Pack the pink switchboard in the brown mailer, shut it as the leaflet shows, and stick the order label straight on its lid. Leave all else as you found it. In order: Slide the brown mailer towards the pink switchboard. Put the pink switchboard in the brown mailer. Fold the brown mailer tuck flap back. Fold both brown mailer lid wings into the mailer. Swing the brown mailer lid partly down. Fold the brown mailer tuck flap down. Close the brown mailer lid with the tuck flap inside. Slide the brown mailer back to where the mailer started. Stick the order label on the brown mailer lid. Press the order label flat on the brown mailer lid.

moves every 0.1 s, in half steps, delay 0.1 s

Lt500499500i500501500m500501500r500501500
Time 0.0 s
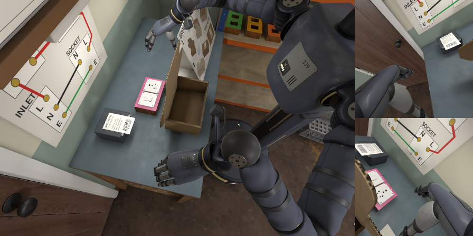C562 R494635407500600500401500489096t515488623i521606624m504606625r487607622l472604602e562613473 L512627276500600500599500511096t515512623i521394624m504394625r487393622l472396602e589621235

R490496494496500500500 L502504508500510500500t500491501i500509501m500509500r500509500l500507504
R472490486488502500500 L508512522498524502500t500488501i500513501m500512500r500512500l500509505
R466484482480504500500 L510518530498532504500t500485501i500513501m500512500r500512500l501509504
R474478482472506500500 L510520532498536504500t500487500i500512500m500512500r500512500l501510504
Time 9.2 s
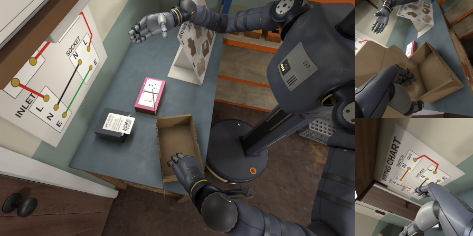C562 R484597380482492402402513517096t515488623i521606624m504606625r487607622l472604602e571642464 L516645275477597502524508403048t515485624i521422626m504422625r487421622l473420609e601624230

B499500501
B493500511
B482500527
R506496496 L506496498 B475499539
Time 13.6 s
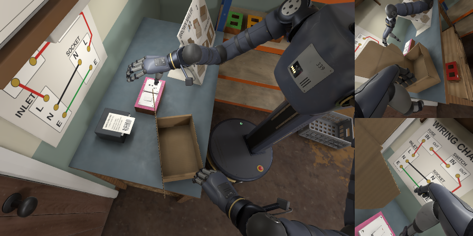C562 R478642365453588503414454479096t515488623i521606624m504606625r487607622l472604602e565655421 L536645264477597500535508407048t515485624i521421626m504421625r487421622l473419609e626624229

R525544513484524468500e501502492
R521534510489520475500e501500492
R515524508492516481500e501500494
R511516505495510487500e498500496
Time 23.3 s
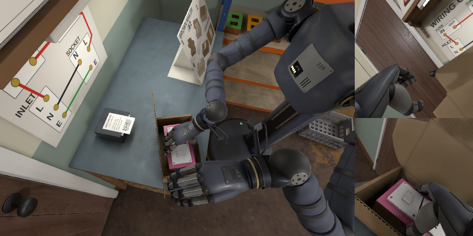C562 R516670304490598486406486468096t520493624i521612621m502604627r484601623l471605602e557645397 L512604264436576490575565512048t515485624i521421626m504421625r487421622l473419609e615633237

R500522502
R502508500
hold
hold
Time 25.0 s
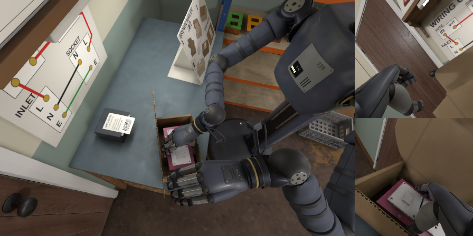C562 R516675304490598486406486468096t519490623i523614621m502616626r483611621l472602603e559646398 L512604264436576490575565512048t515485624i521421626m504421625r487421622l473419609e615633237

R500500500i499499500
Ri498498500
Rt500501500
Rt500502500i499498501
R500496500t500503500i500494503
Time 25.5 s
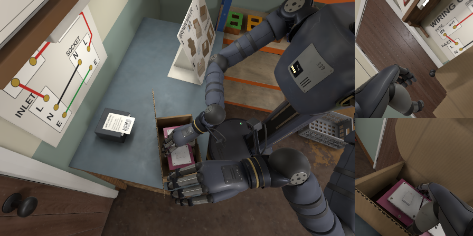C562 R516675304490598486406486468096t519491623i521612621m502615625r484609622l472602603e559646398 L512604264436576490575565512048t515485624i521421626m504421625r487421622l473419609e615633237

R500482500t500503501i501494503
R500466500t500504501i502494503
R502452500i503495502
R500442500i501502499
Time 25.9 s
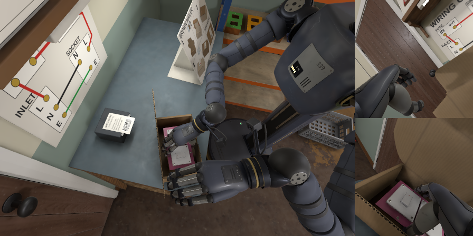C562 R516671304490598486406486468096t519492624i522607624m502615625r484609622l472602603e558645397 L512604264436576490575565512048t515485624i521421626m504421625r487421622l473419609e615633237

R498432500i500506497e479472492
R500432500i499507497m501500500r502500500e479468490
R500456500i499503499m501500499r502500499
R502484500r502500499
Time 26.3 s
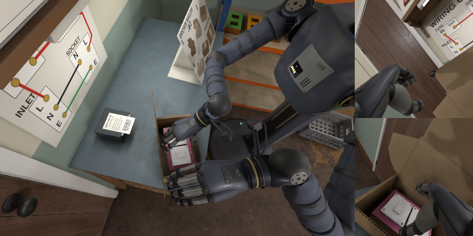C562 R516657304490598485406486468096t519495624i523611622m503615625r485609622l472603603e554640395 L512604264436576490575565512048t515485624i521421626m504421625r487421622l473419609e615633237

Ri500501500m501500499
hold
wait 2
R498502502r501500500
hold
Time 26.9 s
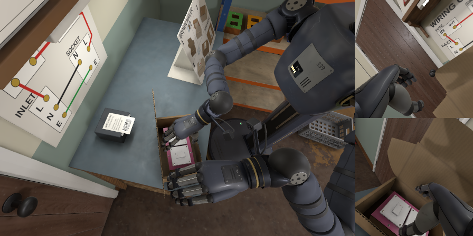C562 R516655304490598486406486468096t519496624i522612622m504615624r487609621l472603603e554639395 L512604264436576490575565512048t515485624i521421626m504421625r487421622l473419609e615633237

hold
hold
R511486525490512501500t496510500i499486504m500483501r500489501l501492504
R522470553480524502500t496512500i499482504m500480501r500485501l501489505
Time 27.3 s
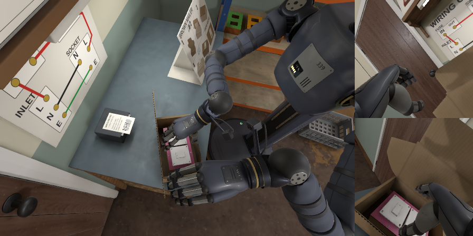C562 R515656304490598486406486468096t519496624i522612622m504615624r487609621l472603603e554639395 L512604264436576490575565512048t515485624i521421626m504421625r487421622l473419609e615633237

R522468569475528503500t497506500r500487500l500489505
R513470576475528503500t499504500i500491499m500488500r500488500
R503476581477528503500i500491499m500490500r500495500l500497501e513526562
R494480584478530501500i500496500m500495500r500494500l500498500e515522566
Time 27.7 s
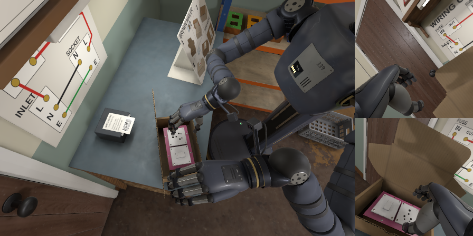C562 R519649317484595472402480490072t515506624i521593626m504593625r488592621l472590609e557646406 L512604264436576490575565512048t515485624i521421626m504421625r487421622l473419609e615633237

R483484591476530501500m500500501
R477486594477528503500t500506500i500499500m500499500 L499498508
R471490595477528503500t500501500i500497500m500497500 L489494541
R463492596475530503500t500505500i500498500m500498500e528514572 L477490576
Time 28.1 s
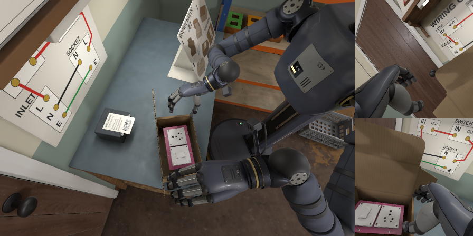C562 R516645336475588460403479514064t515509624i521588626m504588626r488586621l473587609e561651421 L512604265436576490575565512048t515485624i521421626m504421625r487421622l473419609e614633237

R455496595475530503500t500498500i500498500m500499500e528508570 L469490593
R447496591477528503500i500499500 L469490597
R444496580477528503500t500497500 L473494596
R441496572477528503500 L477500594
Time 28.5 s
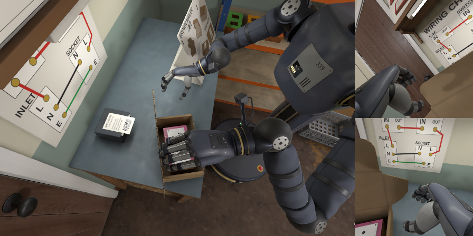C562 R506643356463579451410482539061t515510624i521585626m504586625r488586621l472588609e568653435 L506602283436576490575565512048t515485624i521421626m504421625r487421622l473419609e599634248

R435498559477528503500 L477508594
R430498546477530503500e502502498 L478514588
R429494522475530503500e489502475 L486512555
R430490498477528503500e479502451
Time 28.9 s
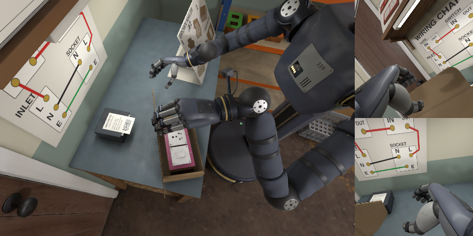C562 R491643369451569447420489560062t515509624i521585626m504586625r488586621l472588609e571654439 L501603303436576490575565512048t515485624i521421626m504421625r487421622l473419609e587635262

R433486470477528503500e472500426
R437484454479528504500e469496416
R462490465488518503500
R487496486496506502500 L500500502
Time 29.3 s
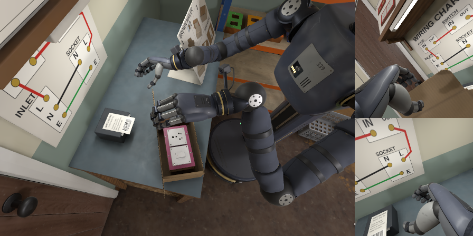C562 R475640365438559448435499576062t515509624i521585626m504586625r488586621l472588609e565654425 L501604305436576490575565512048t515485624i521421626m504421625r487421622l473419609e586636263

hold
hold
hold
hold
